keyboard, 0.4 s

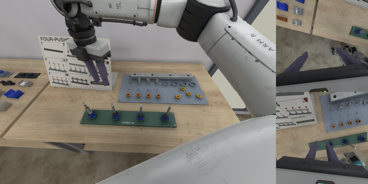R -159 296 312, 0 100 0, 92 0 -38, 36. L -526 222 74, 0 100 0, 94 0 34, 128. Base. Head -20 50. Camera 478, 0 77 64, 100 0 0

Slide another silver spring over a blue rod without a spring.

R> d67 f43 w68
